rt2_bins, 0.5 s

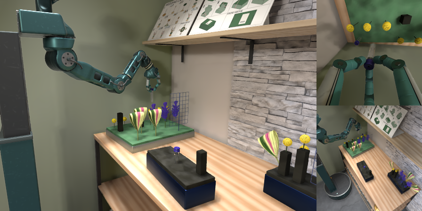R 669 209 290, 19 26 -95, -85 52 -2, 21, tips 0 -18 152, 17 10 152, -17 10 152. Base. Camera -81 -1057 489, 52 83 -21, 85 -53 1

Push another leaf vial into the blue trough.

0 83 56 167 114 108 105 244 128 128 128 128 128 128 128 128 128 128 128 128
